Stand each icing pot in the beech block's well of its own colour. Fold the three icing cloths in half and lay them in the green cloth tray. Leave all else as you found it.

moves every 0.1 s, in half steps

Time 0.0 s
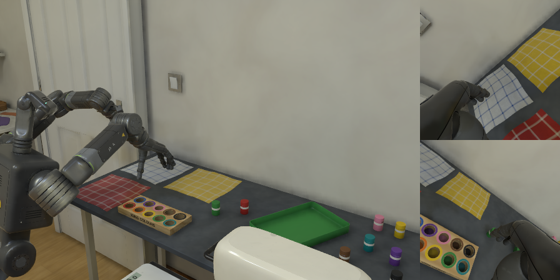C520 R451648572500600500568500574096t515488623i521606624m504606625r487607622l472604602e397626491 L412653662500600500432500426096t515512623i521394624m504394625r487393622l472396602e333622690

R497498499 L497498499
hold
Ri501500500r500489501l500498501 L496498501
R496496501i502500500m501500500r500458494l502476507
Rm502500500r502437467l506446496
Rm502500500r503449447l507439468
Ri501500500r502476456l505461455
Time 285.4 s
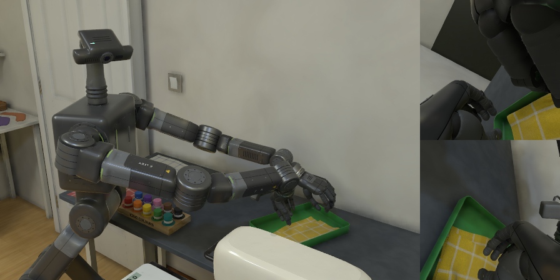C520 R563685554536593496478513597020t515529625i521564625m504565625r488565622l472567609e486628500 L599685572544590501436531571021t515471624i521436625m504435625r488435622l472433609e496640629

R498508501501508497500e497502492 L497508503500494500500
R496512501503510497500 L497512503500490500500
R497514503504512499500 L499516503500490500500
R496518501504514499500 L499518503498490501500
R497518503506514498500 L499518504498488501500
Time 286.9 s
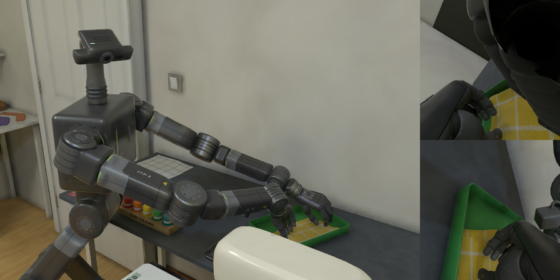C520 R563701555537593493503506600020t515529625i521564625m504565625r488565622l472567609e482638497 L600701575542590507424531558021t515471624i521436625m504435625r488435622l472433609e494646620

hold
L496498499
hold
hold
R497498499
hold
hold
R498498501
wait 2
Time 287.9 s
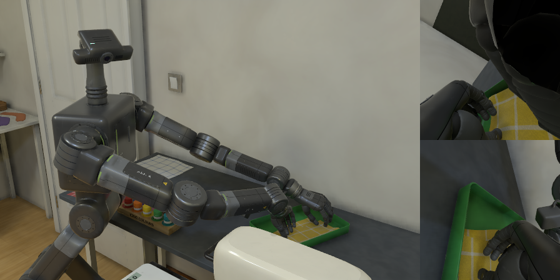C520 R563702556537593493503506600020t515529625i521564625m504565625r488565622l472567609e482639498 L600702575542590507424531558021t515471624i521436625m504435625r488435622l472433609e494646620

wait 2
R497498499 L497498499
L497500499
R497500499
L496498499
R498500501 L496500499
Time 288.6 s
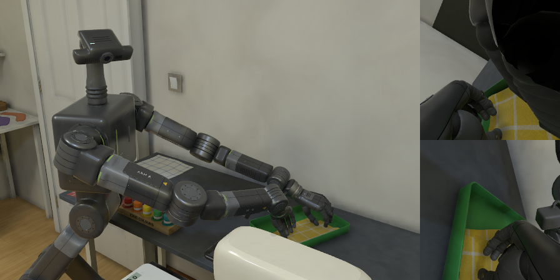C520 R564702555537593493503506600020t515529625i521564625m504565625r488565622l472567609e482639498 L600702575542590507424531558021t515471624i521436625m504435625r488435622l472433609e494646620

hold
R497500499
L496500501
R497500499
R496500501 L494500502
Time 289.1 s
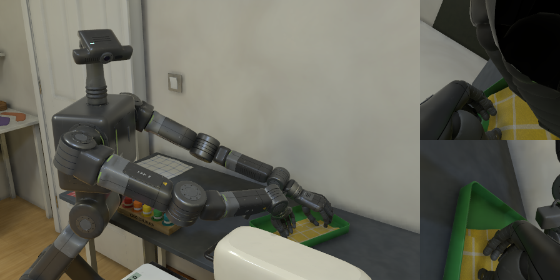C520 R564703555537593493503506600020t515529625i521564625m504565625r488565622l472567609e482639498 L600702575542590507424531558020t515470624i521436625m504435625r488435622l472433609e494646620

R494500502 L492500503
R492500503 L489500506
R492498503 L488500508
R491498503i500501500 L488500508
R491500503 L489500506t501503501
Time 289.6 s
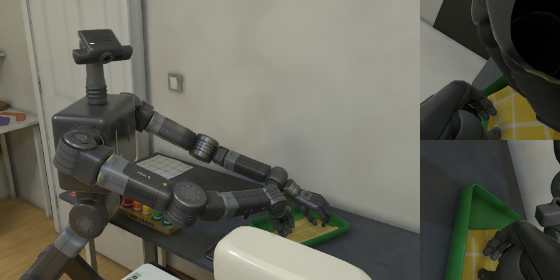C520 R562703556537593493503506600020t515529625i521563625m504565625r488565622l472567609e481639497 L598703577542590507424531558018t515469624i521436625m504435625r488435622l472433609e493648623

R493498505 L489500506
R493498505 L490500508t501504501
R492498503i500502501 L490500508t501504501
R492500503 L490500508
R494500502 L491500505t501505501
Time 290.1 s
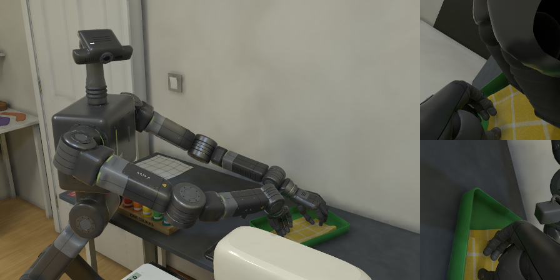C520 R561703557537593493503506600020t515529625i521564625m504565625r488565622l472567609e481640496 L596703578542590507425531558019t515469624i521436625m504435625r488435622l472433609e491650627

hold
L496500501
Ri501502500 Lt501505501
hold
R497494499
R497486499 L498498501
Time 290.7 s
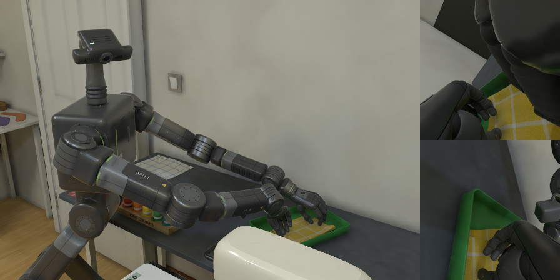C520 R561703557537593493503506600021t515529625i521565625m504565625r488565622l472567609e481640496 L596703578542590507424531558020t515470624i521436625m504435625r488435622l472433609e491650628

R498476501500502500500 L498494501
R498466501i500499500 L498490501t501505501
R501466502503506501500 L498486501t501504501
R503474508507512502500 L497484499t500502501
R504486511510516505500 L498482501499502498500t500497500
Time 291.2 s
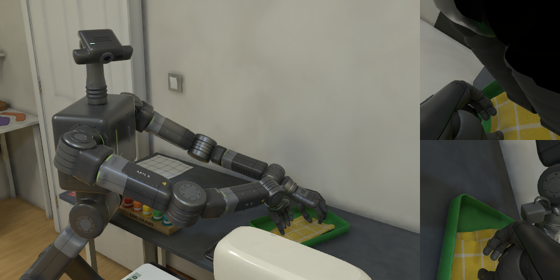C520 R561696558536593494508504600020t515529625i521564625m504565625r488565622l472567609e482637494 L596701579542590507424530558025t516475625i521436625m504435625r488435622l472433609e491650629

R507494513513518506500 L499484503t499496499
R507498513513520506500 L499486504500502500500
R507498513513522506500 L502488506500504500500
R507498513513522506500 L502490506499506498500t500499500
R507498513513522506500 L503494508499506498500
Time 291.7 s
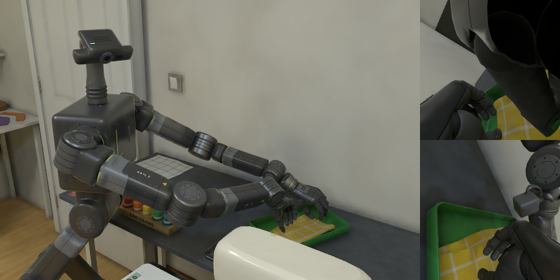C520 R563696561530595498525495597020t515529625i521564625m504565625r488565622l472567609e482638496 L597698580543590506426531560021t515471625i521436625m504435625r488435622l472433609e492648631

R507498513510522505500 L501498508500506500500
R507498513512522504500 L503496509500506500500
R505498513513520506500 L503496509500506500500
R507498513513520506500 L503496508501506497500
R507498513513522506500 L501496508501506497500
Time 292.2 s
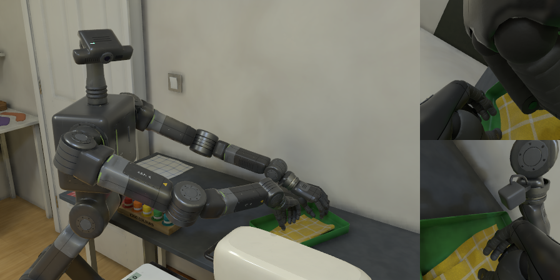C520 R565696566523597504546485588020t515529625i521564625m504565625r488565622l472567609e482639499 L598698582544590503430532564020t515471625i521436625m504435625r488435622l472433609e493646632

R506498511513522506500e503496508 L501496510500506500500
R504498511513522506500 L503496508500506500500
R505498513512520504500 L503496508500506500500
R505498513510520505500 L502494506499506498500
R506498511510520505500 L501494508499506498500
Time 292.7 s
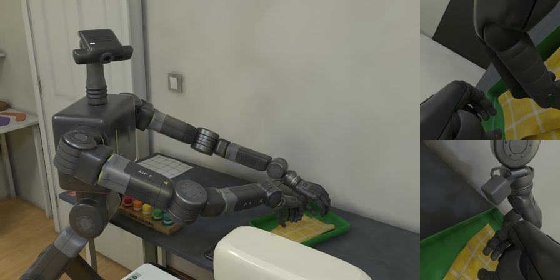C520 R567697570519598511563479575020t515529625i521564625m504565625r488565622l472567609e482639501 L600697585545590501434532568020t515471625i521436625m504435625r488435622l472433609e494644633

R505498509510516505500 L500496506500506500500
R502498506508514504500 L499496504500504500500
R499496504507510502500 L498496501500504500500
R499496503504506501500 L498496501
R498498501503504501500 L498496501
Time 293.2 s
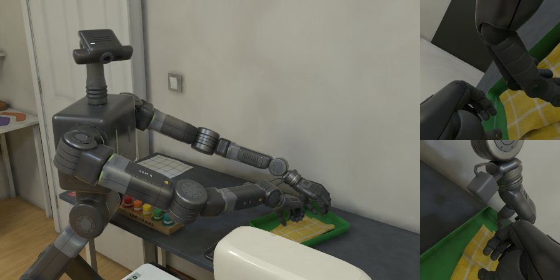C520 R569697572518597515572477566020t515529625i521564625m504565625r488565622l472567609e482640502 L601697586545590499437532571020t515471625i521436625m504435625r488435622l472433609e494644632

hold
hold
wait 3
L495496498
hold
hold
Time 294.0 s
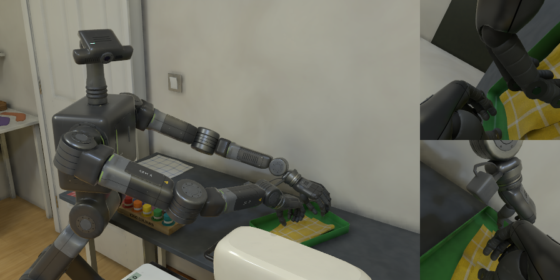C520 R569697572517597516572477565020t515529625i521564625m504565625r488565622l472567609e482640503 L601697586545590499437532571020t515471625i521436625m504435625r488435622l472433609e494644632

hold
Rt504502500i500504501m500501500 L496496499
Rt527513497i501522501m500512503r499505501l500501500
Rt546532484i503555491m500545503r498527503l497510501
Rt546549468i504566477m500573488r496556493l492527496
Rt521556457i503549476m501569476r496567478l490542487
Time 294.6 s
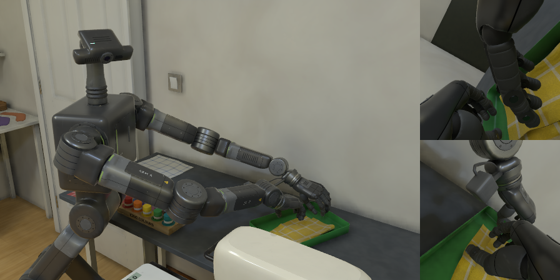C520 R569697572517597516572477565040t561557612i524615619m504608629r486593625l469578609e482640503 L600697586545590499437532571020t515471625i521436625m504435625r488435622l472433609e494644632

Rt497546463i502524482m501544474r497546478l490543477
Rt487529476i501509492r499521486l495529480
Rt495510491i501502498m500504496l499511490
Rt498497505i501494506m500475517r501491507l500502498
Rt493488514i502484513m500420518r503446518l502481513
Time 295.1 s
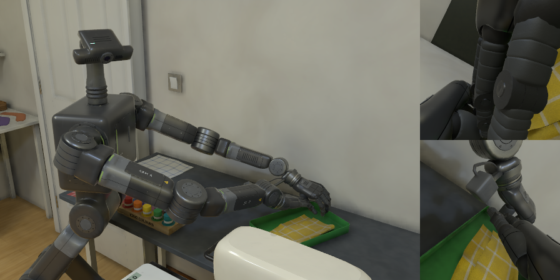C520 R569697572517597516572477565025t561601575i527638603m504646609r483638605l461620588e482640503 L600697586545590499437532571020t515471625i521436625m504435625r488435622l472433609e494644632

Rt483483518i502479516m501394479r506406492l510437512
Rt474483514i502477514m501420442r506413452l517419479
Rt476489507i501486508r504454440l513441456
Rt484494502r501491461l509479456
Rt492494496i500497501m500501493l503499480
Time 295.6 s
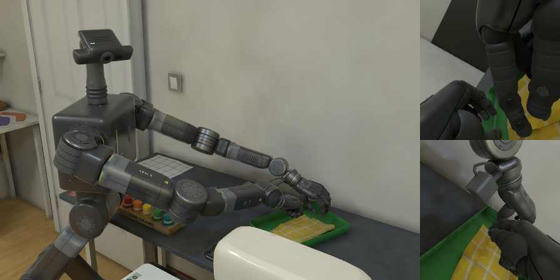C520 R569697572517597516572477565000t532586597i529612621m505540566r490537563l477537561e482640503 L600697586545590499437532571020t515471625i521436625m504435625r488435622l472433609e494644632

Rt501493497r500500496
R497500499m500500499 L496498499
R497502499t500497500 L496500499
R496506501t500498500 L496502501
R496512501 L496502501
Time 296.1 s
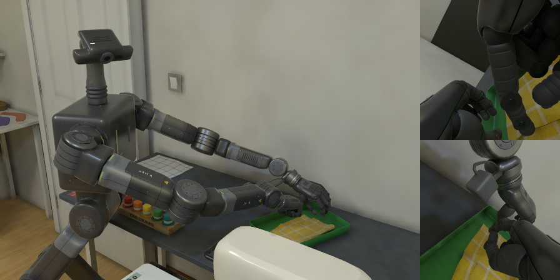C520 R569698572517597516572477565000t533578594i529610622m505540564r490537559l478537555e482640503 L600698587545590499437532571020t515471625i521436625m504435625r488435622l472433609e494644632

R496518501 L496506501
R496522501 L496508499
R496526501 L496508501
R496526501 L499508503
R496522501e500502517 L498508501
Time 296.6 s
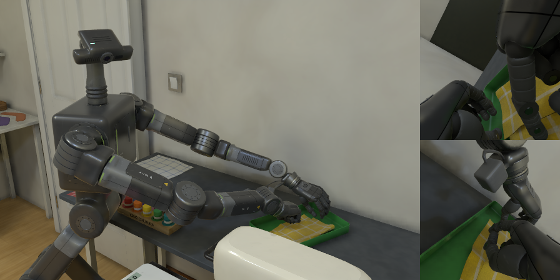C520 R569705573517597516572477565000t533578594i529610622m505540564r490537559l478537555e481644507 L601701587545590499437532571020t515471625i521436625m504435625r488435622l472433609e494645630

R496516501e503496514 L496506499
R497510499 L496502499
R497506499
R496502499 L496498499
hold
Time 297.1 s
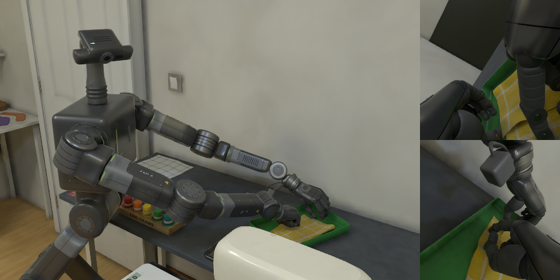C520 R569708573517597516572477565000t533578594i529610622m505540564r490537559l478537555e481644510 L600702588545589499437532571020t515470625i521436625m504435625r488435622l472433609e494646629

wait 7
Lt500501499
R497498497
R497500497 Lt500501500
hold
R496498499
